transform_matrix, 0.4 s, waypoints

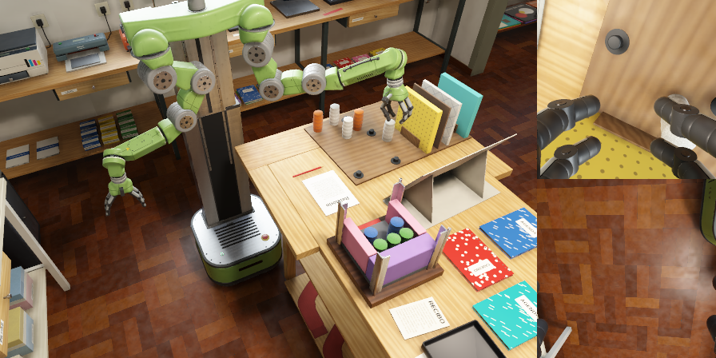R 129 -477 804, 2 -13 -99, 0 99 -13, 126, tips 18 -74 147, 18 74 147, -18 74 147, -18 -74 147. L 389 665 1042, 19 12 -97, -90 -38 -22, 40, tips 18 28 147, 18 -28 147, -18 -28 147, -18 28 147. Base. Camera 1455 -316 2070, -67 25 -70, 40 92 -6
right matrix: -1.000 0.000 0.023 0.129 -0.003 0.991 -0.131 -0.477 -0.023 -0.131 -0.991 0.804; gripper: 0.126; thumb: 0.018 -0.074 0.147; index: 0.018 0.074 0.147; middle: -0.018 0.074 0.147; ring: -0.018 -0.074 0.147
left matrix: 0.399 -0.896 0.193 0.389 -0.916 -0.383 0.117 0.665 -0.031 -0.223 -0.974 1.042; gripper: 0.040; thumb: 0.018 0.028 0.147; index: 0.018 -0.028 0.147; middle: -0.018 -0.028 0.147; ring: -0.018 0.028 0.147
base: 0.000 0.000 0.000

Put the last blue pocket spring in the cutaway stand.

right matrix: -1.000 0.000 0.024 0.128 -0.003 0.991 -0.137 -0.472 -0.024 -0.137 -0.990 0.807
left matrix: 0.400 -0.896 0.193 0.387 -0.916 -0.385 0.110 0.672 -0.024 -0.221 -0.975 1.037; middle: -0.018 -0.029 0.147
